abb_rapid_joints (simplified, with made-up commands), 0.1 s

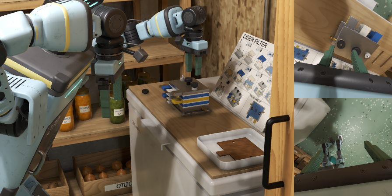R joints 18 136 42 118 -39 87 -131, 355 -247 302, 0 0 -100, 0 -100 0, 110. L joints 126 65 -77 93 94 -109 -108, 503 424 181, 0 0 -100, -67 74 0, 46. Torso joints 379. Base. Camera 648 -1357 748, -17 92 -35, 98 17 -3
T_ROB_R: MoveAbsJ [18.4,136.3,41.9,118.4,-39.0,86.5,-130.9], v10, fine, tool0;
T_ROB_R: g_MoveTo 110.0;
T_ROB_L: MoveAbsJ [126.0,64.7,-77.0,93.0,94.4,-109.1,-108.4], v10, fine, tool0;
T_ROB_L: g_MoveTo 46.2;
Set_torso [378.8];
Set_base [0.0,0.0,0.0];

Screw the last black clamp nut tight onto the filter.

T_ROB_R: MoveAbsJ [18.5,136.3,42.0,118.4,-39.0,86.6,-130.9], v10, fine, tool0;
T_ROB_L: MoveAbsJ [129.1,66.8,-78.1,93.8,95.8,-111.4,-84.8], v150, fine, tool0;
Set_base [0.0,0.1,0.0];
